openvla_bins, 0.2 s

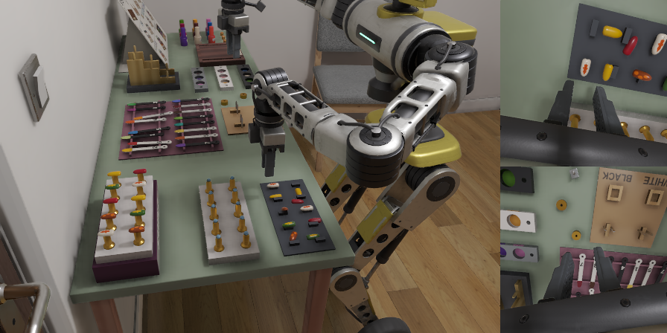R -51 -352 1295, -2 82 57, 49 51 -71, 27. L 41 1 986, -1 82 57, 16 56 -81, 27. Base. Camera 636, 1 -82 -57

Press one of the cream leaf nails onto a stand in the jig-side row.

128 128 128 128 128 128 63 136 138 137 128 127 127 62 128 128 128
